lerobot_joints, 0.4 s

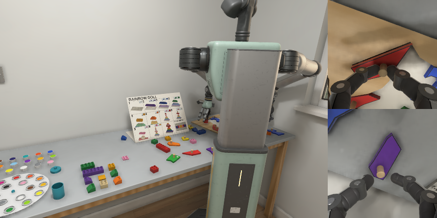R joints 80 57 -112 81 -49 -7 46, 577 -437 44, 21 -2 -98, 37 93 6, 24, tips 0 -22 145, 23 100 132, 0 20 147, -23 102 129. L joints 83 -7 -126 47 -62 19 -67, 602 20 46, -5 4 -100, 80 -60 -6, 8, tips 0 15 145, 23 -83 142, 0 -11 146, -23 -88 141. Torso joints 785. Base. Camera -989 345 608, 95 1 -30, 2 -100 3
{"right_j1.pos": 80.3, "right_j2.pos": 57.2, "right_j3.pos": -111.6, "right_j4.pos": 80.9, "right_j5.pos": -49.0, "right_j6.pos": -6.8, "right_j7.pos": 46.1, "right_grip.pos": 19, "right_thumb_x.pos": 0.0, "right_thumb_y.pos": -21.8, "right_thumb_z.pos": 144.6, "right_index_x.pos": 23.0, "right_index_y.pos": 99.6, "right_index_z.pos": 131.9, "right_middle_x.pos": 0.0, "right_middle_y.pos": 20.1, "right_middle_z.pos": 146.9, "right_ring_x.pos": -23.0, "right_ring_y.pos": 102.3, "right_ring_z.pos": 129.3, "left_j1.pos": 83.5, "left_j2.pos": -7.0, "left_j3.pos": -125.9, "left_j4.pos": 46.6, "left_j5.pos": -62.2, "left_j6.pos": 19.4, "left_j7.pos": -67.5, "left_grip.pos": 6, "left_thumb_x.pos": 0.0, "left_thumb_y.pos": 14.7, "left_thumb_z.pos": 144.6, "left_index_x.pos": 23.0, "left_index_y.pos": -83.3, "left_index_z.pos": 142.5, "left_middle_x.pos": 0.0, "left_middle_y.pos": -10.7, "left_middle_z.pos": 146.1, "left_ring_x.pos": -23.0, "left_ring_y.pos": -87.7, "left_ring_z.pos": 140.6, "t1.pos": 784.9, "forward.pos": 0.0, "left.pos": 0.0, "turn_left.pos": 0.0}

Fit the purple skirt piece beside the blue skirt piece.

{"right_j1.pos": 78.4, "right_j2.pos": 56.3, "right_j3.pos": -111.6, "right_j4.pos": 79.3, "right_j5.pos": -47.0, "right_j6.pos": -7.0, "right_j7.pos": 45.6, "right_grip.pos": 20, "right_thumb_x.pos": 0.0, "right_thumb_y.pos": -22.0, "right_thumb_z.pos": 144.7, "right_index_x.pos": 23.0, "right_index_y.pos": 103.2, "right_index_z.pos": 128.3, "right_middle_x.pos": 0.0, "right_middle_y.pos": 20.2, "right_middle_z.pos": 146.9, "right_ring_x.pos": -23.0, "right_ring_y.pos": 102.3, "right_ring_z.pos": 129.2, "left_j1.pos": 82.6, "left_j2.pos": -7.5, "left_j3.pos": -126.6, "left_j4.pos": 45.1, "left_j5.pos": -61.7, "left_j6.pos": 19.7, "left_j7.pos": -67.9, "left_grip.pos": 0, "left_thumb_x.pos": 0.0, "left_thumb_y.pos": 10.1, "left_thumb_z.pos": 143.0, "left_index_x.pos": 23.0, "left_index_y.pos": -83.0, "left_index_z.pos": 142.6, "left_middle_x.pos": 0.0, "left_middle_y.pos": -2.7, "left_middle_z.pos": 143.1, "left_ring_x.pos": -23.0, "left_ring_y.pos": -87.4, "left_ring_z.pos": 140.8, "t1.pos": 784.9, "forward.pos": 0.0, "left.pos": 0.0, "turn_left.pos": 0.0}
